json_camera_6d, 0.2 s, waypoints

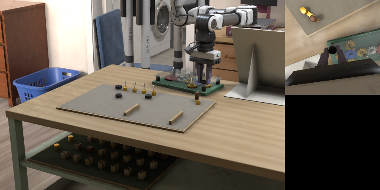R 238 -56 1839, 1 95 32, -77 -20 60, 26. Base. Camera 604, -1 -95 -32
{"arm": {"position": [0.238, -0.056, 1.839], "rotation": [-0.633, 0.251, -0.732, -0.774, -0.198, 0.601], "gripper": 0.026}, "base": [0.000, 0.000, 0.000]}

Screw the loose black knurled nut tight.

{"arm": {"position": [0.239, -0.056, 1.839], "rotation": [-0.649, 0.246, -0.720, -0.760, -0.203, 0.617], "gripper": 0.040}, "base": [0.000, 0.000, 0.000]}
